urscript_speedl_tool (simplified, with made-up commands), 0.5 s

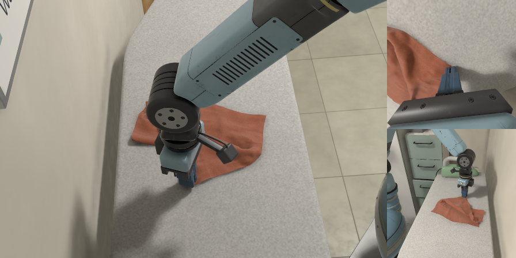R -67 805 542, 0 100 1, -32 1 -95, 2. Camera 1704, -5 77 63, 100 7 0

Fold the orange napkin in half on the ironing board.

speedl(in_tool([0.000, -0.012, -0.046, 0.00, 0.00, 0.00]), a=5)
rq_move(255)
